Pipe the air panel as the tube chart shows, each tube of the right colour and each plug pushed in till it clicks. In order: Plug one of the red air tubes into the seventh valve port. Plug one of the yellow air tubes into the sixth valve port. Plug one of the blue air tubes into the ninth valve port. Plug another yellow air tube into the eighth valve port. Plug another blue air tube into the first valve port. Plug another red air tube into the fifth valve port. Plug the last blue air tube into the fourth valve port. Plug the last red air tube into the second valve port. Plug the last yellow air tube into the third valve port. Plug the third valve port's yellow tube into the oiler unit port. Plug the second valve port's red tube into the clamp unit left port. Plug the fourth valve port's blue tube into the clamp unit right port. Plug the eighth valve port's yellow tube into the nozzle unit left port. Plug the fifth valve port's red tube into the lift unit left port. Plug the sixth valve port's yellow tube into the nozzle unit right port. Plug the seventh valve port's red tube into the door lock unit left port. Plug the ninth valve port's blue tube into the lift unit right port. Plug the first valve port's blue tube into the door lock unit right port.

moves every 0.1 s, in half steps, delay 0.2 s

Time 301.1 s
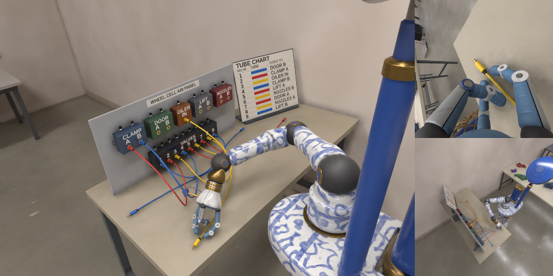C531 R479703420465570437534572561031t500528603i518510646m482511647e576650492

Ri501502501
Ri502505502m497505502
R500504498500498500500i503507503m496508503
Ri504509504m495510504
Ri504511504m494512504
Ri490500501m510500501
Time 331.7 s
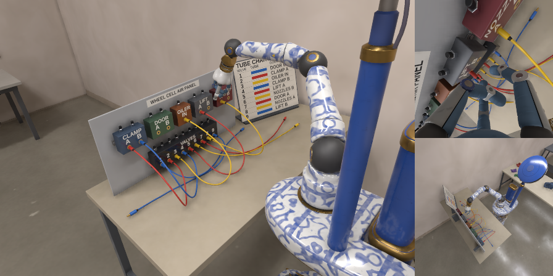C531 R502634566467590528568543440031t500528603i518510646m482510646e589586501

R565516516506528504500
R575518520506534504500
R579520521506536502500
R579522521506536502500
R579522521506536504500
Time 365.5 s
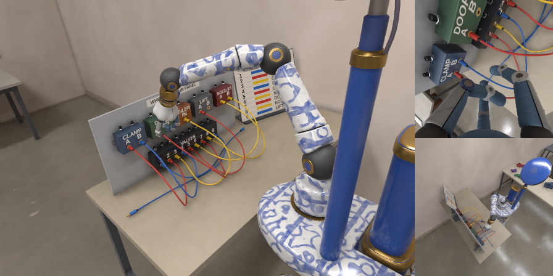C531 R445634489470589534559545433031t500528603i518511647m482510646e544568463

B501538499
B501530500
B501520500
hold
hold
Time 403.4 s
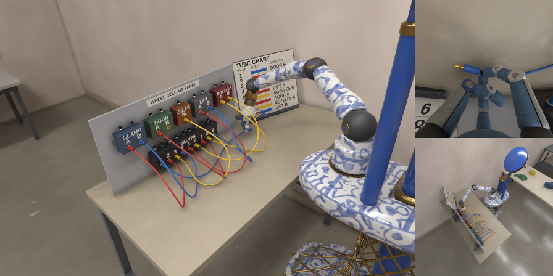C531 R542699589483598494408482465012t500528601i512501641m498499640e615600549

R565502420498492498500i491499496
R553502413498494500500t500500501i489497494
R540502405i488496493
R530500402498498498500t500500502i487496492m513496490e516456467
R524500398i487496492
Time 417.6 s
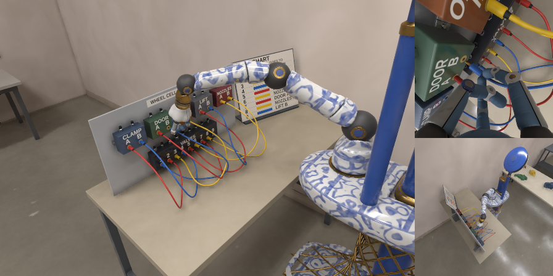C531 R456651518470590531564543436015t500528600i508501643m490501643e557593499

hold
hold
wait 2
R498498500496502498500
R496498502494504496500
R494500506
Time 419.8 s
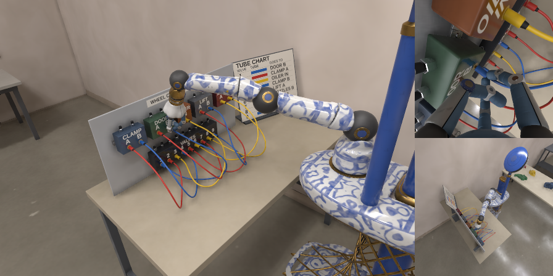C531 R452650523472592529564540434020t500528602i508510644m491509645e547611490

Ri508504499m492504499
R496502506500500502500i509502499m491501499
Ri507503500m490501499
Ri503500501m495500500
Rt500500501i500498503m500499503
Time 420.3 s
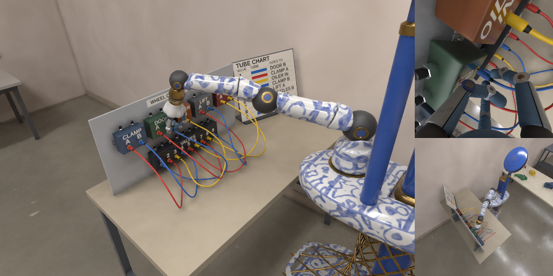C531 R451650524472591529564541434031t500528601i515514643m483513644e547611491

Ri499496503m504497503
Rt500500502
Ri500498501m502498501
Ri500499500
hold
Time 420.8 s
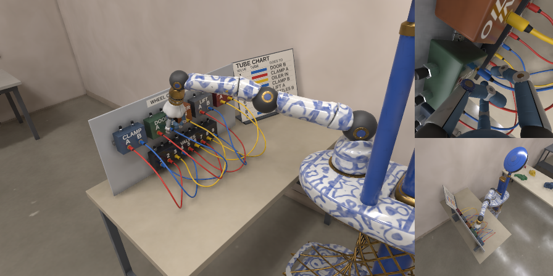C531 R451650524472591529564541434032t500528602i518511646m482511647e547611491

Ri500499500
hold
R500498494504500502500
R509502485506500506500
R517506485506500508500
R517506487504500506500
R508504492502500502500
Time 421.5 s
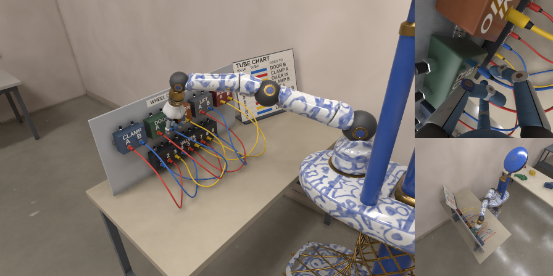C531 R452650522469590532562545436031t500528603i518510646m482511647e554599497

hold
hold
hold
Ri492496501m508495500
Ri485492493m515491493
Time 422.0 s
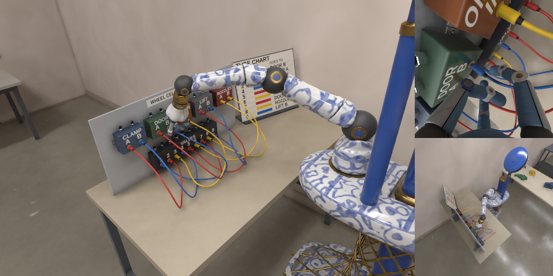C531 R453651521468588534562547437031t500528603i518510646m482511647e555596498

Ri485491492m515491492
Ri485491490m515491490
R500498500i485492490m515492490
Ri484493490m516493490
Rt500500499m515495490
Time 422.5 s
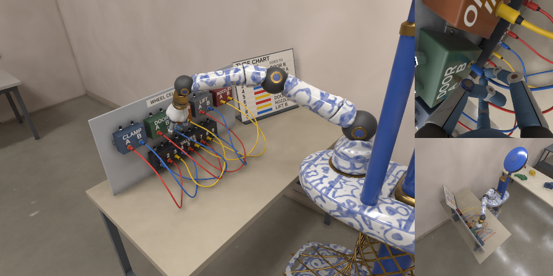C531 R453651521468589534562546436017t500528603i510504644m491504643e555596498

Rt500500498i484495490
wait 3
R496494506500500502500
R491492513
R485492519
R479496523502500502500
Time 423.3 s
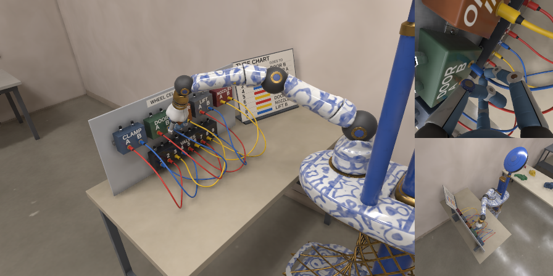C531 R453651521468589533562546436017t500528601i510504643m491504643e555596498

R476498528
R478500529t500499499
R481502525
R489502519
R498504508
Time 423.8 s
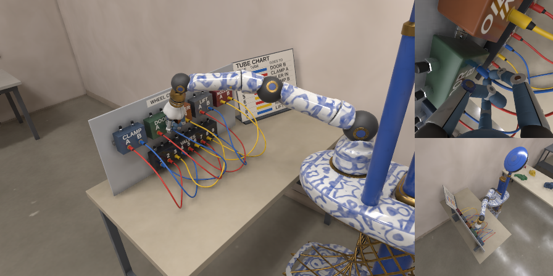C531 R450650524468589533562546437025t500528600i511514645m492513643e550604495

R508504498t500501501
R513502491t500501502
R515500489
R512498491
hold
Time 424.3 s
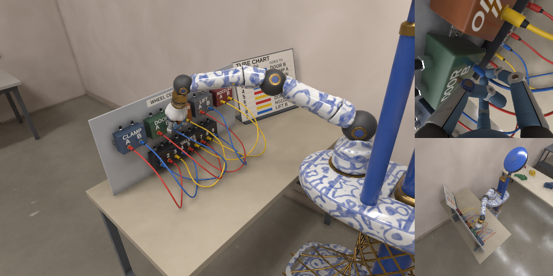C531 R452651522467588534561547437017t500528601i510505643m491504642e554598498

Rt500500499i485497491
Rt500499498m515499491
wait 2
Rm515499492
Rt500501501
Rt500501502i503503499m496503500
Ri507504499m493504499
Rt500500502i507505499m493505499
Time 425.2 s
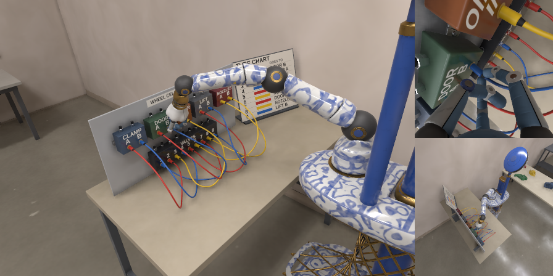C531 R453651522467588534561547437015t500528600i510501643m491500642e556595499

Rt500500501i508505500m491506501
Rt500500498i506505503m493506504
Ri503504504m497505504
Ri500503503m500503503
Ri499501502m502501502
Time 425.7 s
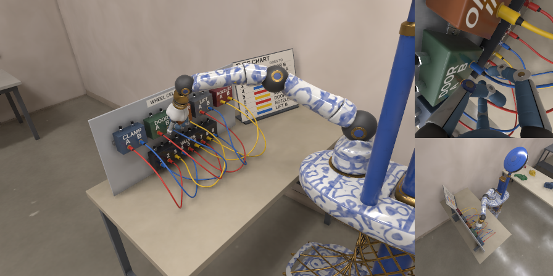C531 R453651521467588534561548437031t500528601i519508643m480508643e556595499

hold
Rt500500501i499500501m501500501
Rt500500502
Rt500500502
hold
R502496498t500488522i497498500m503499500
R511476489t500455542i502501500m499501500
R525452476t500449538i507504500m493504500
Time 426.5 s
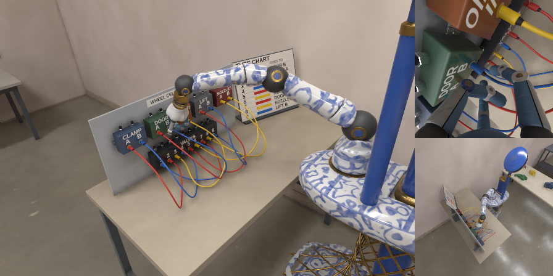C531 R453650521467588534561548437029t500527607i518510646m482510646e556595499

R540434462498500498500t500456521i512508500m488507500
R551426453494500494500t500469506i514508500m486508500
R561428446491500490500t500483502i510506500
R567432444489500489500t500491501
R571436442487500487500
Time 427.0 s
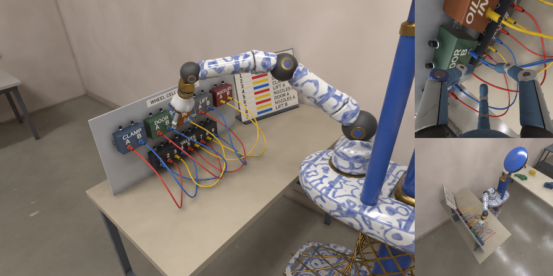C531 R464634511469590531562544435055t500465646i531518646m469517646e565581497

R571438442487500485500
R567440444487500487500
R561444448489500487500
R550454459491500488500
R534468470494500492500
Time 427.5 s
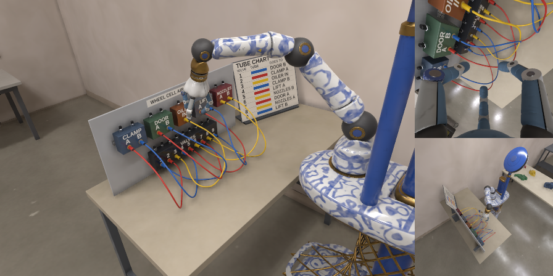C531 R481619497477595522566532432060t500462647i533519646m467519646e574572495

R517484485496500494500
hold
hold
hold
hold
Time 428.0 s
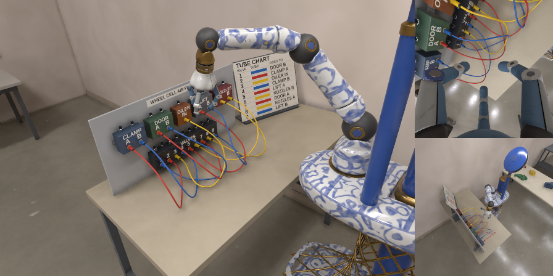C531 R487614492482597519567526430060t500462647i533519646m467519646e578569492

hold
hold
hold
hold
hold
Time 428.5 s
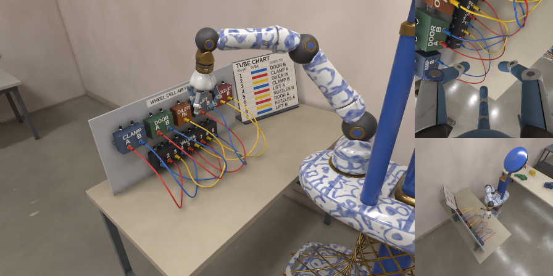C531 R487614492482597519567526430060t500462647i533519646m467519646e577569492

hold
hold
hold
hold
hold
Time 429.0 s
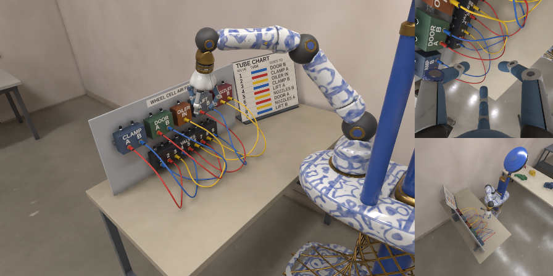C531 R487614492482597519567526430060t500462647i533519646m467519646e577569492

done
